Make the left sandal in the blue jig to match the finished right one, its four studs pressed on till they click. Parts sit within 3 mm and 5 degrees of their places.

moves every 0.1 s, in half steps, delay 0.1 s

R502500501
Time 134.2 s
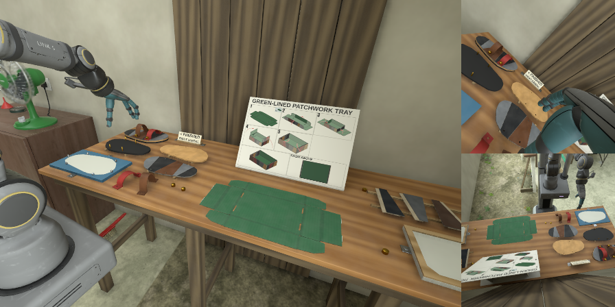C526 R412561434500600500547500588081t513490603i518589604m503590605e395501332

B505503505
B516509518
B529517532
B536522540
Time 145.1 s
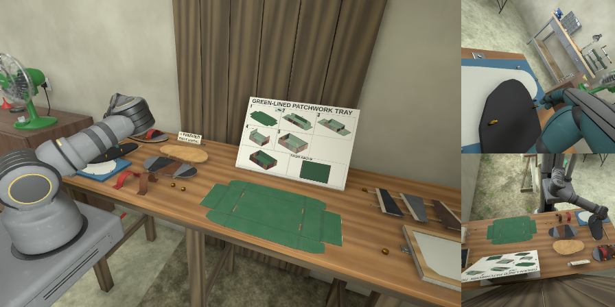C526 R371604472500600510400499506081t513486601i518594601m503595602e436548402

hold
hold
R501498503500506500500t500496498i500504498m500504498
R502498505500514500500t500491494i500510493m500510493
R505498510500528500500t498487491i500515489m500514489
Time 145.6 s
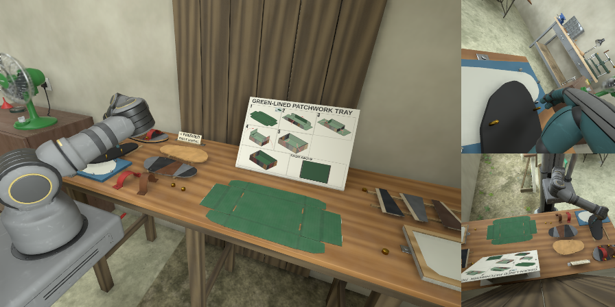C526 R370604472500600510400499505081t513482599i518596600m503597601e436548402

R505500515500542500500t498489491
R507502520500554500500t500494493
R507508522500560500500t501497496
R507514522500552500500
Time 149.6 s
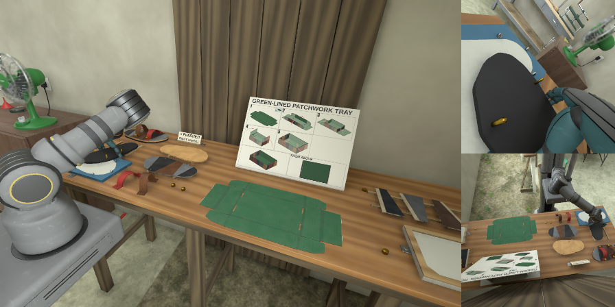C526 R372616478504600508412500548081t513475594i518604595m503601598e434542401

hold
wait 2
R503496499
hold
hold
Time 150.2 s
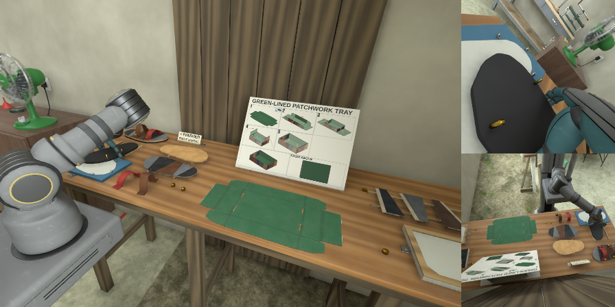C526 R372616478504600508412500548081t513475595i518602596m503601598e434542401

Ri499495503m500499501
Rt500504502
Rt500505503i499494503m500498501
Rt500506503i499492504m500497501
Rt500507503i499490505m500496502
Rt500508504i499490505
R500498500t500509504i500489505m500496502
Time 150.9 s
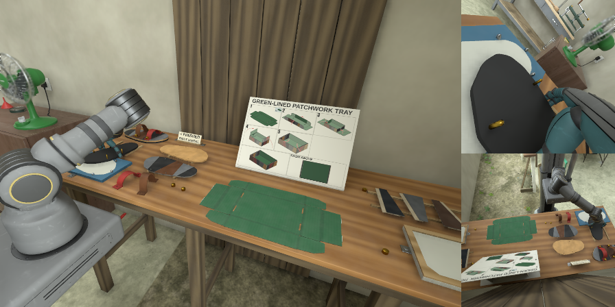C526 R372616477504600508412500548081t513477596i518602597m503598600e434542401

hold
R500498500t500510504i500488505m500495501
hold
Rt500511505i499487505
Rt500512506i499486506m500494502
hold
R503496499t500514506i499485506m501493502
R503490499
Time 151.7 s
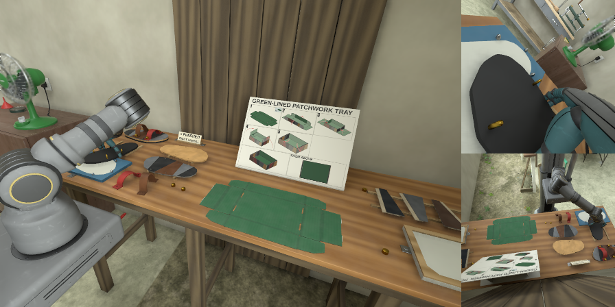C526 R372615478504600508412500548081t512477597i518601597m503597600e433542401

R503478499t500516506i499484506
R501458498502498501500e505492491
R499440497500492500500
R497436492500482500500
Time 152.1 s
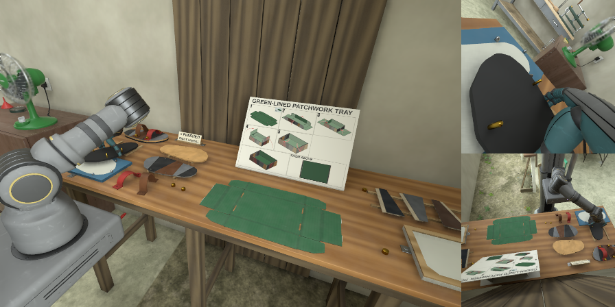C526 R372612477504600508412500548081t513478597i518601597m504597600e434540400

R495444485500468500500t500515506m500493502
R493462478499452502500
R491478473499438502500
R489490468499426502500
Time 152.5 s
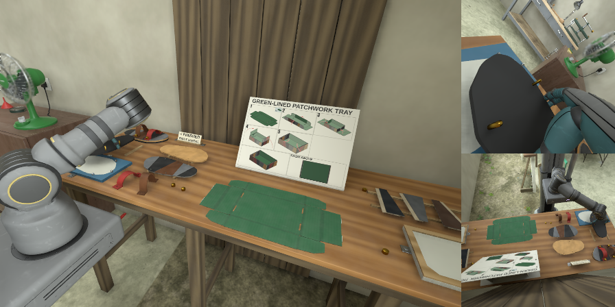C526 R371604475503600509405500532081t513478597i518601597m503597600e436543400

R486496465499416502500
R486498463500414500500
R485498460498412499500t499514506i500485506m500492502
R485498460498412499500
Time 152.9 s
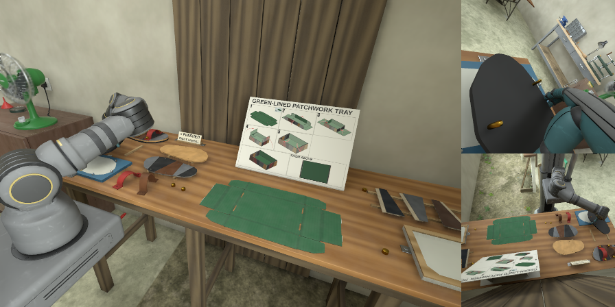C526 R369604470499600509401500489081t513478597i518601597m503597601e434551405

R485498460497412501500
R485498462499410502500e450528537
R486498463499410502500
R486498463498412499500
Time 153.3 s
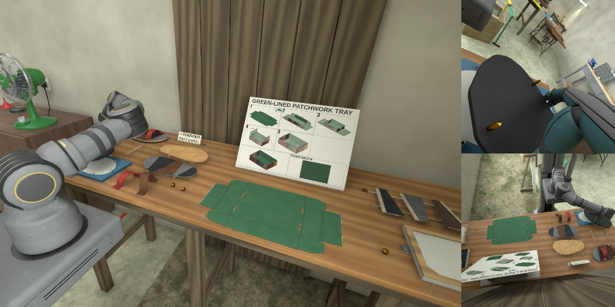C526 R366604464495600507417499445081t512477597i518600598m503597601e426555410

R486498463498414499500t500514505i499486505
R488502465498422499500
R490506470500434500500
R491514477500448500500
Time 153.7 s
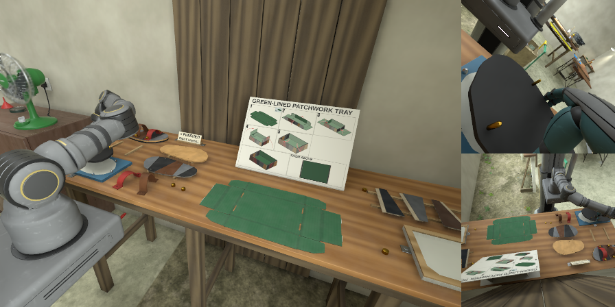C526 R364604458493600503449499414081t513478597i518600598m503597601e418556414

R494518483500462500500
R497518490
R500514496t499512505m500491502
R501506498501496498500
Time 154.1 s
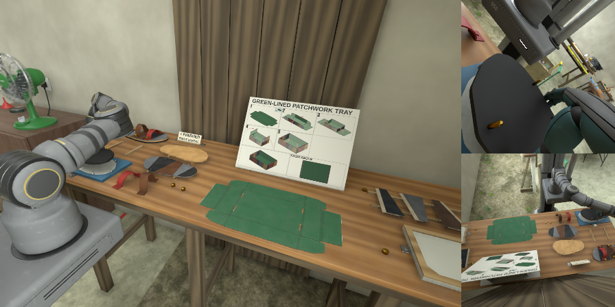C526 R363607456492600501468499405081t513478597i518601597m503597601e415557415

R503502499
hold
R503498499500500500500
hold
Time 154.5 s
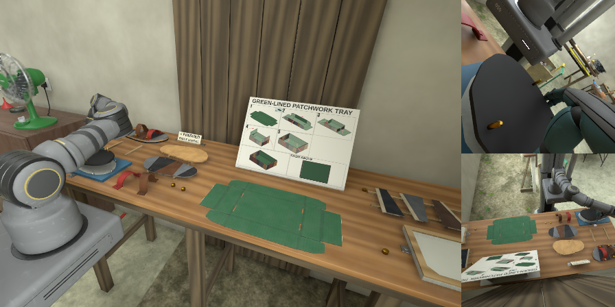C526 R363608456493600502469499405081t513478597i518600598m503597601e414557415

hold
R501500498501500503500
R501506498502500505500
R501510498503500508500
R503512497505502510500
R501512496505502510500
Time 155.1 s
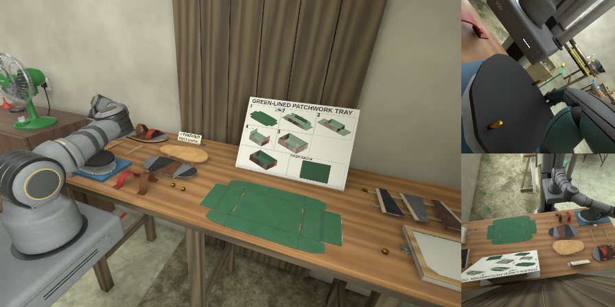C526 R363609456490599503469499405081t513478597i518600598m503597601e416558415

R501514496
R501514498e510514497
R501514498
R502514501
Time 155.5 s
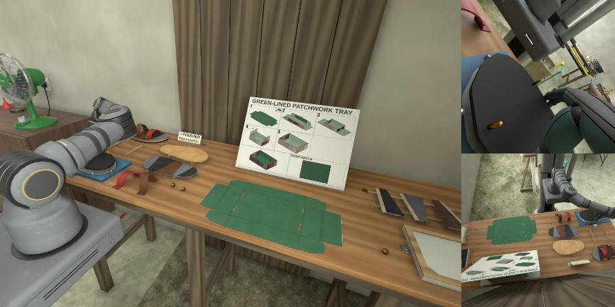C526 R363611455487599504468500405081t513478597i518600598m503597601e418560415

R503514499
R503514499
R501514498
R500512500
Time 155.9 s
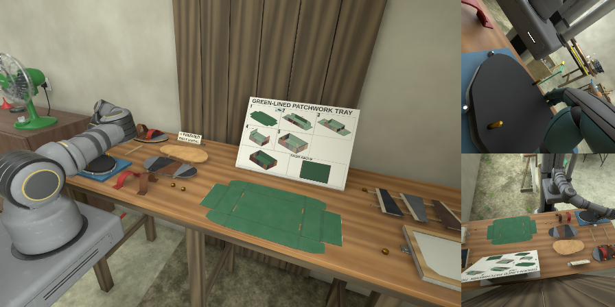C526 R363614455487599504468500405081t513478597i518600598m503597601e418561415

hold
R503498499
hold
hold
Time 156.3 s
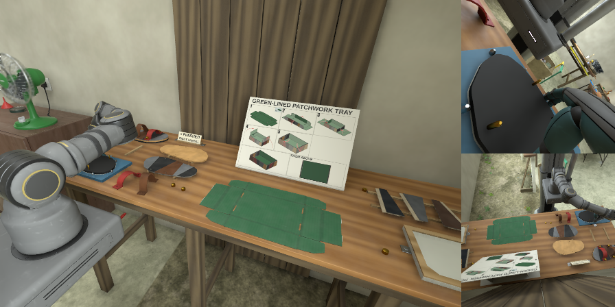C526 R363615455486599504468499405081t513478597i518600598m503597601e418561415

R500496500
hold
hold
Rt498510504i500489504m500492502
Rt499504502i500496502m500497501
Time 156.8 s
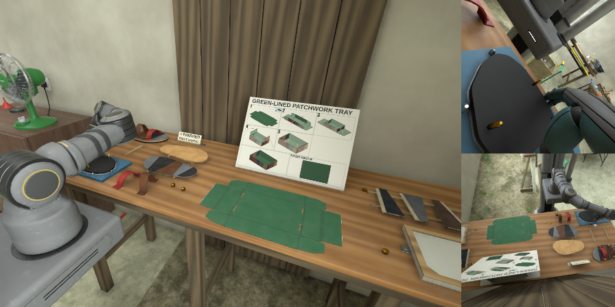C526 R363614455487599504468500405081t513478597i518600598m503597601e418561415

R503496499t500499500i500501500m500501500
R503492499t500499499i500501499m500501499
R504484500500502500500t499498498i500501499m500501498
R506472500500506500500t499497498i500502498m500502498
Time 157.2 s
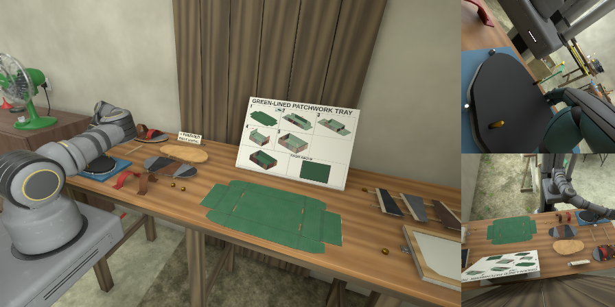C526 R363614455487599504468500405081t513477597i518603597m503599600e418561415

R515450506500516500500t500495495i500505496m500506495
R526432510500528500500t501495496i500505496m500509494
R542428514501544498500
R555440519499560497500
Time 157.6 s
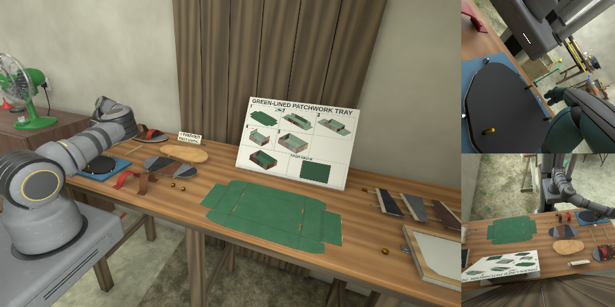C526 R365607456487599506459500409081t513471592i518607593m503605595e422556413

R568460524497574497500
R575478527496584499500e577488450
R579490528496590499500
R581496529496592499500
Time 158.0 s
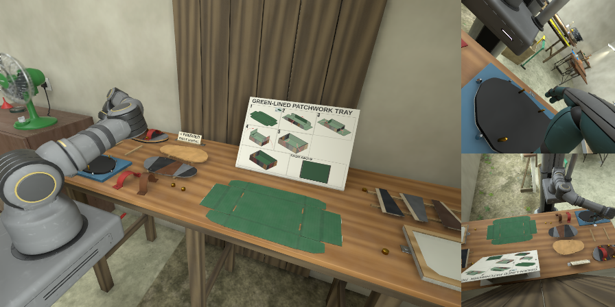C526 R374601460491599508432500427081t513471592i518608592m503608593e430553408

R583498529496594499500
R582498531496594500500
R582500531497592501500
R582498531497592501500
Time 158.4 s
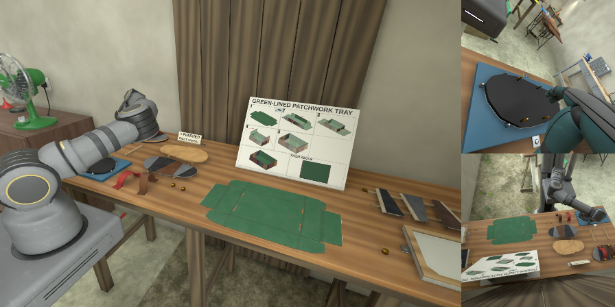C526 R386600464497600509405500468081t513471592i518608592m503608593e441551399

R583498529497592501500e538472440
R583498529496594500500e531470441
R583500529497592501500
R582500531497592503500
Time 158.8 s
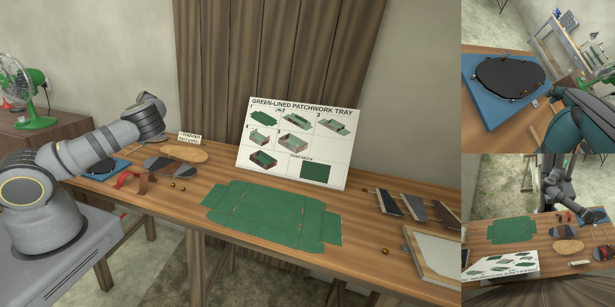C526 R399600469501600508402500517081t513471592i518608592m503608593e447546389

R582500531497592503500
R584498532497594503500
R584498532499594504500
R582498531499594502500
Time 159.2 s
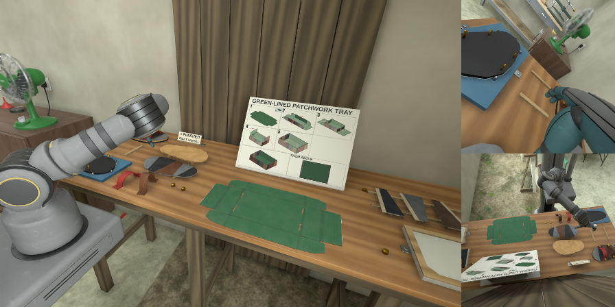C526 R413600475503600504426499567081t513471592i518608592m503608593e448537382

R582500531499592502500
R582498531499592504500
R582498531500594504500
R585498530500598504500
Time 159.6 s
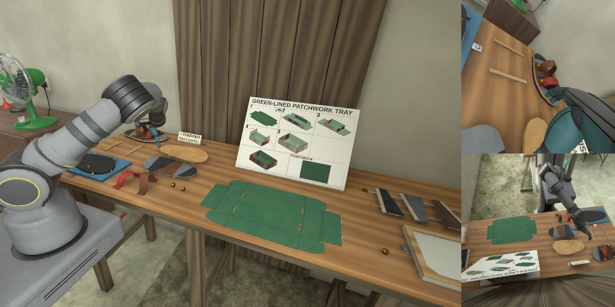C526 R426601480503600501467500594081t513471592i518608592m503608593e440527382

R583496529501596503500
R582496531503592503500
R575500528504584501500e433484547
R565510525504576501500
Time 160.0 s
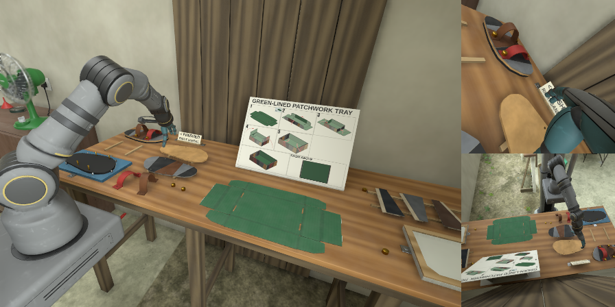C526 R438601484501600500517500599081t513471592i518608592m503608593e428521388

R550524519502560501500
R537536514503542499500
R522540509501524498500
R511534504
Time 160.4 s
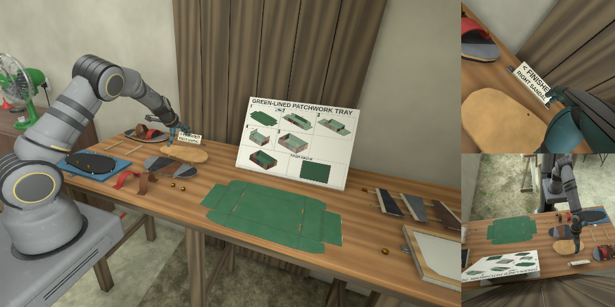C526 R446604487500600502546498589081t513471592i518608592m503608593e423522394

R506522502
R502510501500502500500
hold
hold
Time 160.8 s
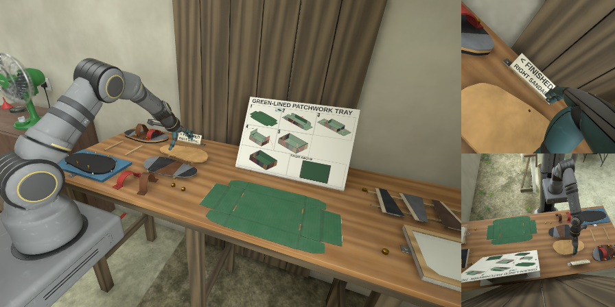C526 R447608488501600502549498587081t513471592i518608592m503608593e422523396

hold
hold
R503512499
R503524497
R503534497
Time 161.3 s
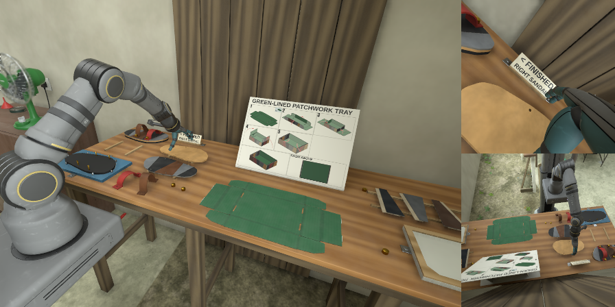C526 R447609488501600501550498587081t513471592i518608592m503608593e422524396

R501538496
R501538498
R501538498
R500528500500498500500
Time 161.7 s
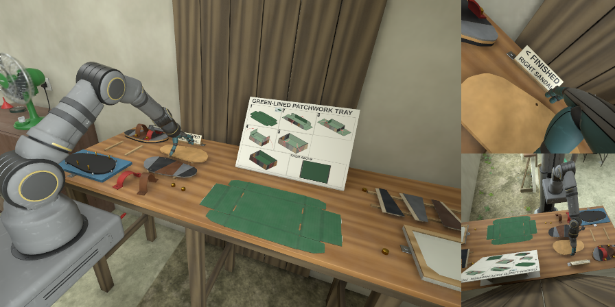C526 R447615487501600501550498587081t513471592i518608592m503608593e422525398

hold
hold
hold
hold
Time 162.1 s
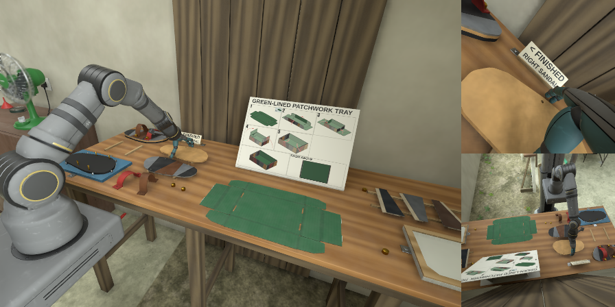C526 R447617487501600501549498587081t513471592i518608592m503608593e421527399

Rt500502502i499496503m500497503
Rt500508506i499491507m500492507
Rt500512508i500487509m500488509
Ri500488508m500488508
Rt500504503i500495503m500499500
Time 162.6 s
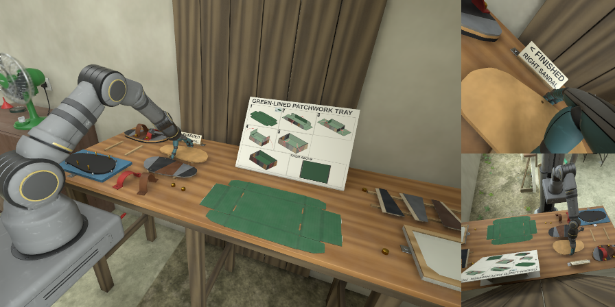C526 R447617488501600502549498587081t513477597i518599599m503600601e421527399

Rt500500499m500497499
Rt500505501i500494501m500496499
Rt500510503i500491503m500494501
Rt500510504
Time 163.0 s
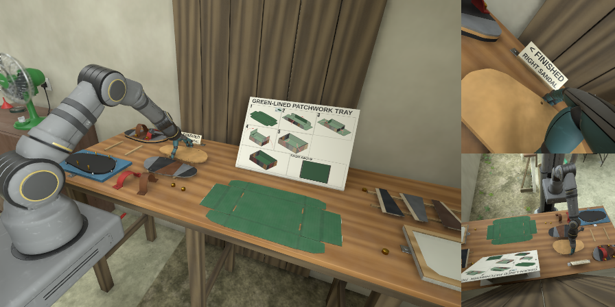C526 R447617487501600502549498587081t514479597i518597600m503599599e421527399

Rt499512505i499490504m500492503
Rm500491503
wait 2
R500500500
R500496500
R500486500
R500474500
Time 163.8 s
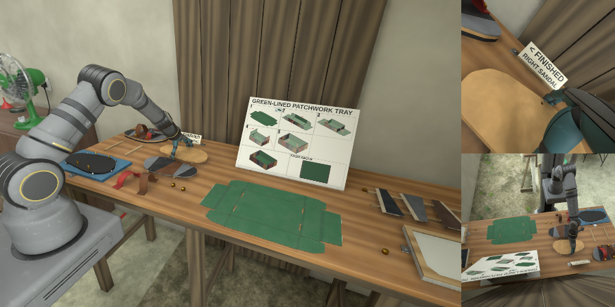C526 R447617487501600502549498587081t513480598i517597600m503599600e421527399

R500448500
R496428499
R481420493
R463430486498500499500
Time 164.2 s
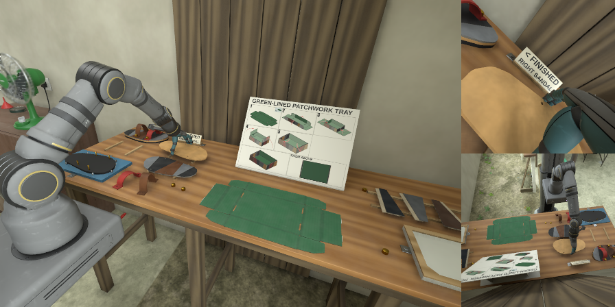C526 R447610487501600501549498587081t513480598i517597600m503599600e422523395

R431450478
R404472470499500497500
R378486460
R358494452499502497500t498510504i501490504e421456472
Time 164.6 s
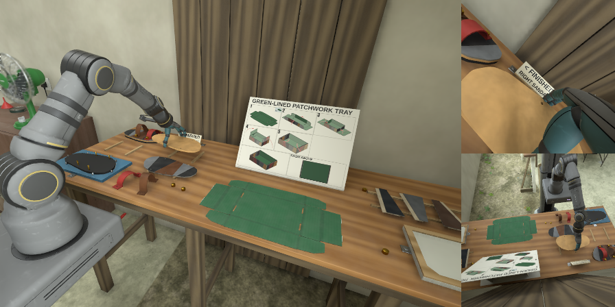C526 R437602484502600501549498587081t513480598i517597600m503599600e413516391

R346496450499502497500
R338498447
R338500447497500497500
R336500446497500497500
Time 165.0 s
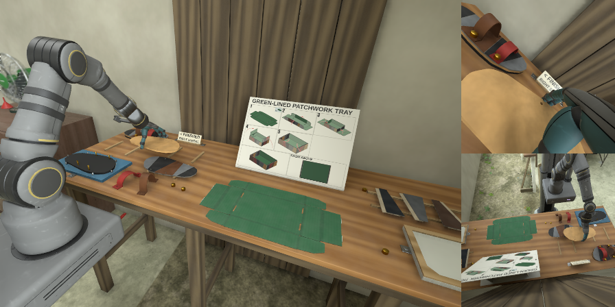C526 R413602476503600501549498587081t512480598i518596600m503598600e402510387

R339500445
R339498445499500497500
R339498445500500496500
R342500448
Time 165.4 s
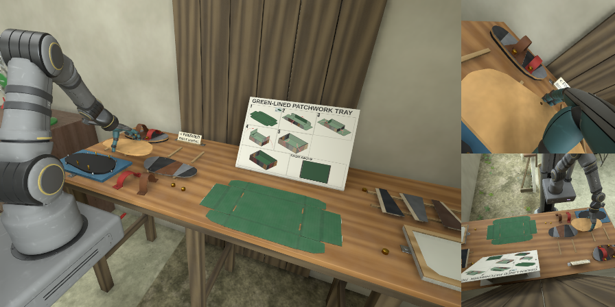C526 R388602468505600500549498587081t512480598i518596600m503598600e393508384

R356504452497500497500
R375508459t500511504i499491503m500491503
R403514467498500499500
R430518476
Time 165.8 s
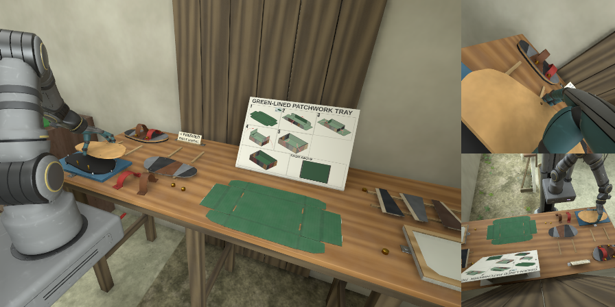C526 R366602460507600499550497587081t513480598i518596600m503598601e387509385

R459518484
R479514492
hold
R500504500
